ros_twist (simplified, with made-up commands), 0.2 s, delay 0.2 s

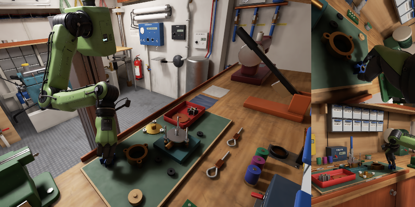R 431 -444 939, -20 -20 -96, 71 -70 0, 19, tips 14 23 124, 15 70 125, 6 44 74, -10 40 66. Camera 772 -700 1347, -41 77 -48, 90 44 -6

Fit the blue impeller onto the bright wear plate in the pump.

twist: {linear: {x: 0.000, y: 0.000, z: 0.000}, angular: {x: 0.00, y: 0.00, z: 0.00}}
gripper: {position: 0.012}
thumb: {thumb_x: 0.004, thumb_y: 0.025, thumb_z: 0.000}
index: {index_x: 0.002, index_y: -0.025, index_z: 0.000}
middle: {middle_x: 0.000, middle_y: 0.000, middle_z: 0.000}
ring: {ring_x: 0.000, ring_y: 0.000, ring_z: 0.000}
